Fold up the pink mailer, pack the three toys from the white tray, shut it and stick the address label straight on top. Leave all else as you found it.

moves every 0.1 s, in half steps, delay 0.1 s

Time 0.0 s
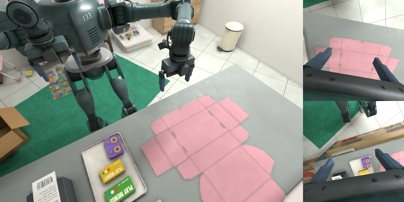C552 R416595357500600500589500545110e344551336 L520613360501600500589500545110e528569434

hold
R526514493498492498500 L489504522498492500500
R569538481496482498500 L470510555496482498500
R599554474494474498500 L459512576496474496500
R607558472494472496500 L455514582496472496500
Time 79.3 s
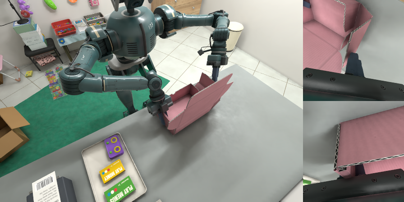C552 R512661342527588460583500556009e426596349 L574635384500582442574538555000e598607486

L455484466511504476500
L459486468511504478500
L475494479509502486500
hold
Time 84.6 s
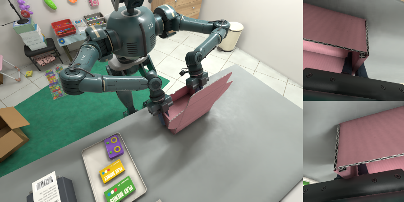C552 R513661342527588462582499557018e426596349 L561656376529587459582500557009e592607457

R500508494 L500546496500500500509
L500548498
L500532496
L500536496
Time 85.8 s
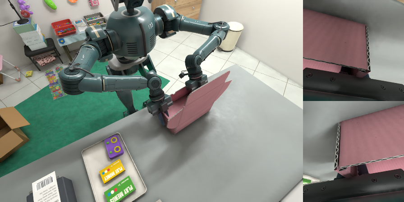C552 R513661342528587459583500556018e426596349 L561661376527588460583500556018e591609456

R500510498
hold
hold
L506540496
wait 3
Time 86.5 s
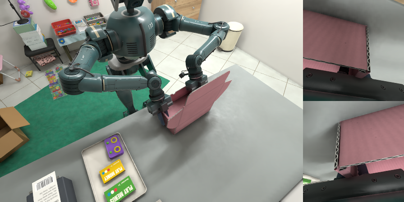C552 R513661342528587459583500556018e426596349 L560661376526588460583501556018e592609457

R500504498500500500517 L506512496496498494517
R500492498 L506486496
R500458498 L506452494
R502426500 L502420494
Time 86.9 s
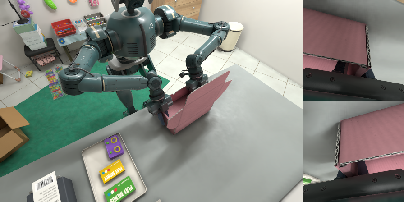C552 R513659342527587459583500556018e425596349 L561659375527588461582500557035e591609456

R502410500e490454510 L500408498
R500416498e492454512 L500414498
R500414500 L502416498
R500420500 L500420498
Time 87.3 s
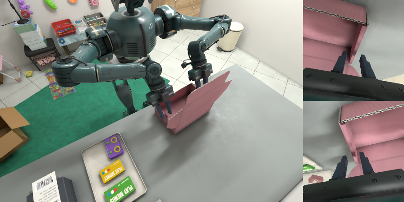C552 R513641342528587459583500556035e423587351 L561640375528587459582500557035e591601457

R502450500 L500448500
R502484500
hold
hold
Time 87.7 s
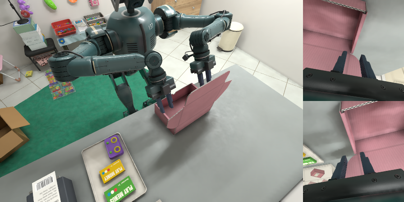C552 R513632342528587459583500556035e423583352 L561631375528587459582500557035e590595457

hold
hold
hold
R498502500 L500504500
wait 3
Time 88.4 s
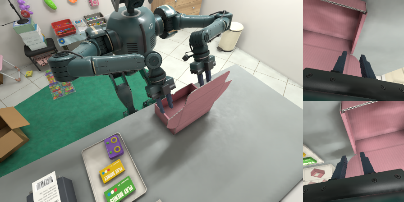C552 R513632342528587459583500556035e423583352 L561631375528587459582500557035e590596457

R454506488506506502540 L505500524504502502500
R407512476512510504540 L512498549508502506500
R383512471514514505540 L514496561510500508500
R387512473514514507540 L514498559512500506500
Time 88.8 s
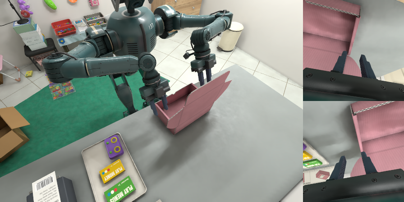C552 R506633340526588460584500554041e414585352 L562632379527588460583500556035e592596461

R389514472514514507500e409520520 L514498559512500506500
R389514472514514507500 L514498559512500506500
R387512471514514507500 L514498561512500508500
R387512471514514507500 L516498561512502508500
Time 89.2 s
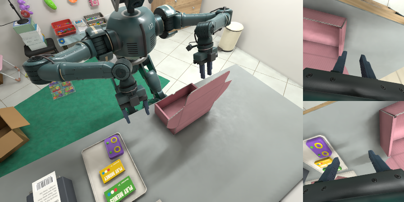C552 R479636333518593468590498544082e394590357 L565631393522592468583500556035e595596470

R387512471514514507500 L516496559512502506500
R387512471514514507500 L514498559512500506500
R387512471514514507500 L514498559512500508500
R387512471514514509500 L514498559512500508500
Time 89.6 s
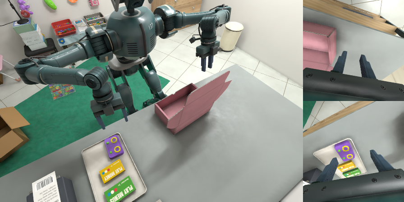C552 R458638328512596475593497536086e378597364 L568630404517595475583500555035e597597481

R389512472514514509500 L514496559512500506500
R389512472514514507500 L514498559512500506500
R389512472514512507500 L514498561510500506500
R395512474514512507500 L514498557510502506500e496500552
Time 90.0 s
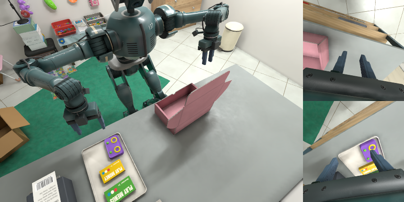C552 R432641322505599485597498525086e368603372 L571630418511598483583500555035e597599491

R435508485508508504500 L509498534508502504500
R476504495 L504498512504500502500
R498500498
hold
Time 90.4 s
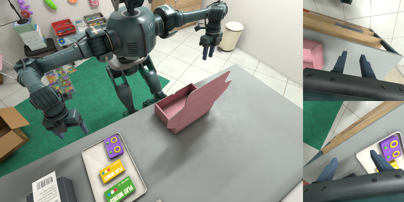C552 R417642318503600492598499520086e365606376 L573629426508599488584500554035e597599498

hold
hold
R502498500
hold
R502498498
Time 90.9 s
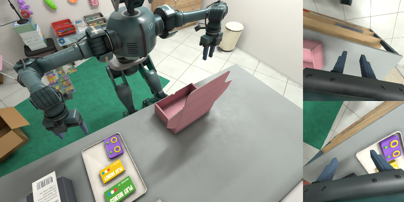C552 R417642318502600491598500520086e365605376 L573629426508599488584500555035e597599498

hold
hold
hold
B499499505
B495497518
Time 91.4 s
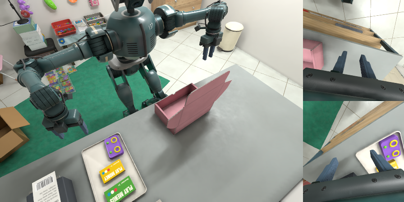C552 R417642318502600491598500520086e365605375 L573629426508599488584500555035e597599498

B491494536
B487492551
L500498500 B485490560
B485490561
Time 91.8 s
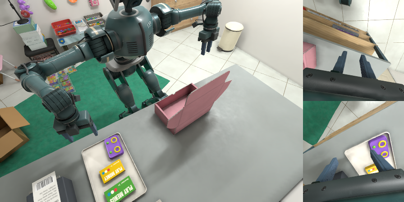C552 R430642315503600492595500531086e371605368 L573629440509599489577500564035e590599511

B487491554
B490494540
B494496522
hold
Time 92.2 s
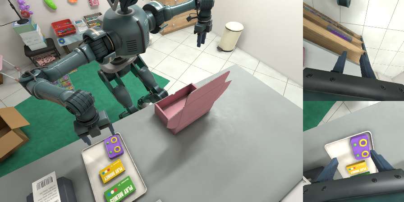C552 R447642314504600492590500544086e381605357 L570629458511599490567500574035e575598533

hold
hold
hold
hold
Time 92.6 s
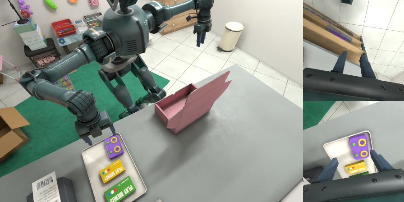C552 R447642314504600492590500544086e382605356 L570629458511599491567500574035e574598534

R502504500
R508518498
R514536497
R516544497
R518546497
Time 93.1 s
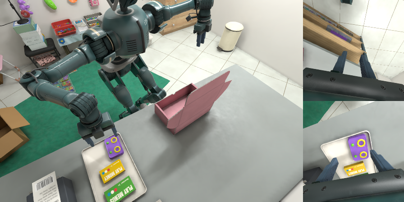C552 R449646314504600492590500544086e382605356 L570629459511599491567500574035e574598534

R518544497
R518546497
R512544496
R502540496
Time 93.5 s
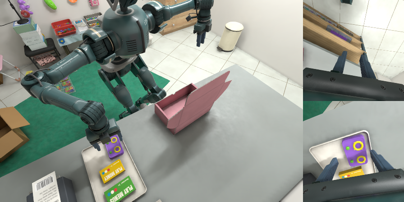C552 R452655313504600492590500544086e384606354 L570629458511599491567500574035e574598534

R488524492
R478510489
R482506491500500500500
R492510498
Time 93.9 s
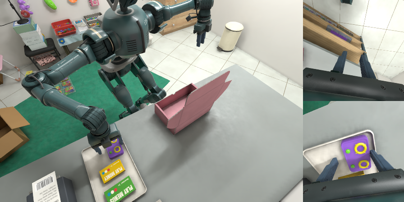C552 R451661311504600492590500544086e384607355 L570629458511599491567500574035e574598534

R498510500
hold
hold
hold
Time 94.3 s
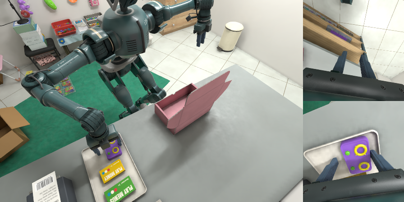C552 R450662311504600492590500544086e383607355 L570629459511599491567500574035e574598534

R502500500500500500460
R502500500500500500460
R500500500500500500460
R500500500500500500460
R500500500500500500460
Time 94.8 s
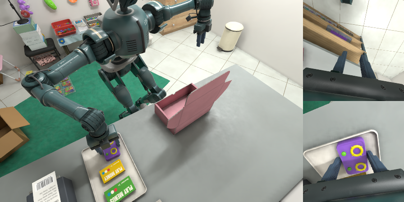C552 R450662311504600492590500544065e383607355 L570629459511599491567500574035e574598534

R500500500500500500490
R500484502500500500490
R500456502500500500490
R521442515500498502500
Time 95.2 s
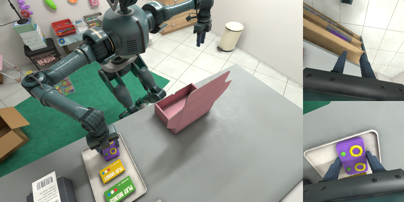C552 R450661311504600492590500544064e383607355 L570629458511599491567500574035e574598534

R563448535502494504500
R596456552502492504500e565470467
R606458558502492502500e575462467
R602456560502492500500
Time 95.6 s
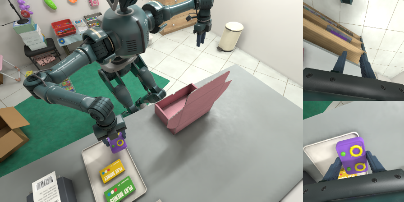C552 R461651317502600493588501547064e391603351 L570629458511599491567500574035e574598534

R600458562502492498500
R604460562502492496500
R604464562500492496500
R606470562500494496500
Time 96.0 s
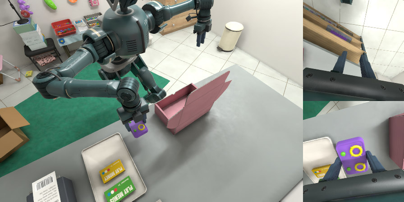C552 R483642330503600494585500552064e407596346 L570629458511599491567500574035e574599534

R608476560500496494500e594466498
R610486556500496496500
R612494555498496498500
R614506553
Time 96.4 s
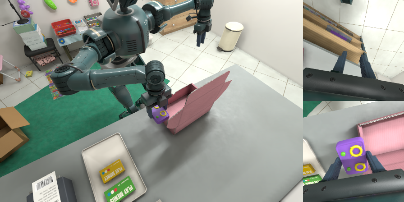C552 R506636343506600494583498555064e427589345 L570629458511599491567500574035e574598534

R614514549498498502500
R587514535
R543508518
R510502502498500498500
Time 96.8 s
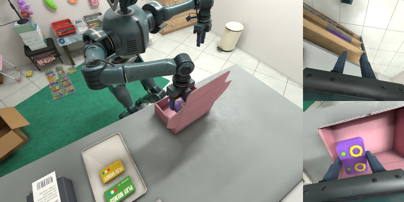C552 R528638353504600493582500557064e451588349 L570629459511599491567500574035e574598534

hold
hold
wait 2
R498500498
R498500498
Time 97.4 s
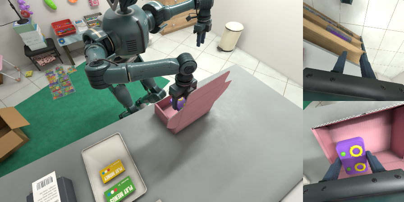C552 R529639353505600493582500557064e452589349 L570629458511599491567500574035e574598534

hold
hold
R494534500
R492570500500502500500
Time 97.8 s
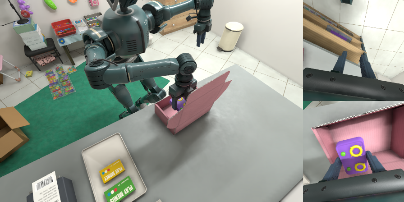C552 R529639353505600493582500557064e451589349 L570629459511599491567500574035e574598534

R492590500
R496582500e500528494
R500560500
R500538500
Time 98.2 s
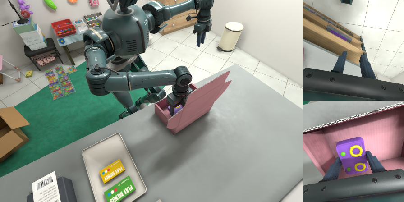C552 R528655353505600493583500556064e450595347 L570629458511599491567500574035e574599534

R500526500
R500524500
R500516500
hold
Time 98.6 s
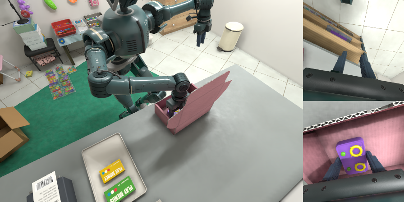C552 R528662353505600493583500556064e451598347 L570629459511599491567500574035e574599534

hold
R500500500500500500514
hold
hold
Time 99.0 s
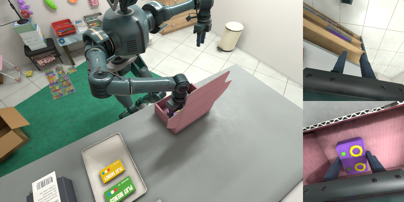C552 R528663353505600493583500556068e451598347 L570629458511599491567500574035e574599534

hold
R500492500
R500454500
R500410500
